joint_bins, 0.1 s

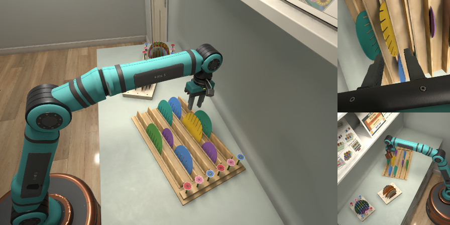R joints -17 22 67 0 98 -96, 813 234 169, -11 -4 -99, -91 -39 12, 37. Base. Camera 636 -415 792, 7 70 -71, 100 -8 2

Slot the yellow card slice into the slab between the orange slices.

128 128 130 128 126 128 86 128 128 128
